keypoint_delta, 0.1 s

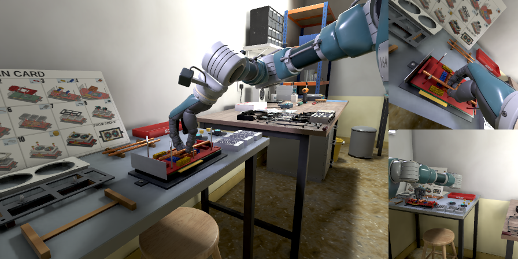R -29 158 512, 0 100 0, -78 0 62, 5, tips 15 35 125, 24 55 125, 7 55 125, -10 42 56, -22 41 51. Base. Camera 213, -1 22 98, 100 3 0

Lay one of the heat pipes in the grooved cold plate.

R500500500503500497496500503t500499500i500503500m500501500r500500500l501499501
